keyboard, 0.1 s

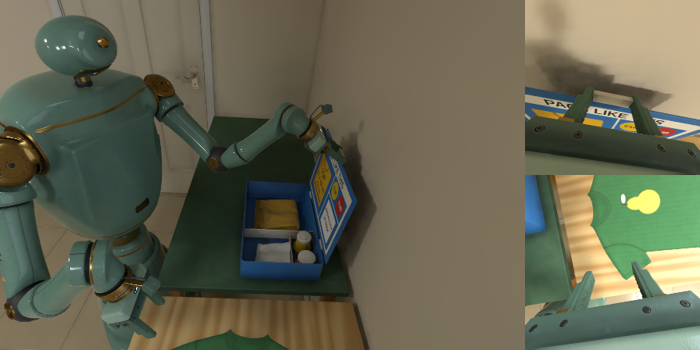R -206 631 310, 37 93 1, 2 0 -100, 61. L 273 458 752, 83 55 -1, -1 0 -100, 60. Base. Camera 1597, 3 59 80, 100 -5 0

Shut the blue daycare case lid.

L> a9 r1 x2
